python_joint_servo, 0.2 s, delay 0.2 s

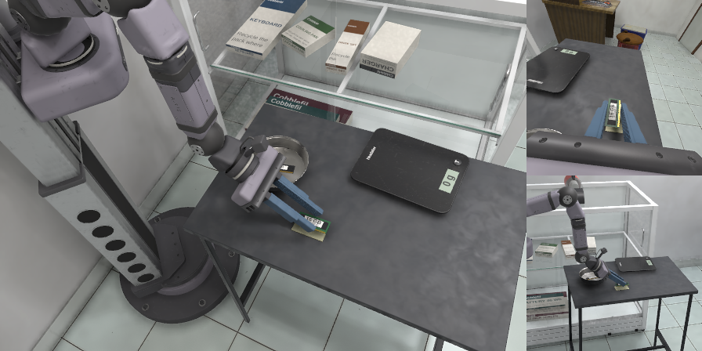R joints 54 63 111 -8 -46 1, 409 -432 34, 54 -56 -63, -72 -69 0, 29. Torso joints 807. Camera 257 -838 787, 10 59 -80, 93 -34 -13
arm.servo_j([0.941, 1.106, 1.942, -0.143, -0.797, 0.018])
arm.gripper.move(0.029)
torso.move(0.807)

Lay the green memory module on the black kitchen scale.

arm.servo_j([0.801, 1.057, 1.832, -0.109, -0.639, 0.036])
arm.gripper.move(0.027)
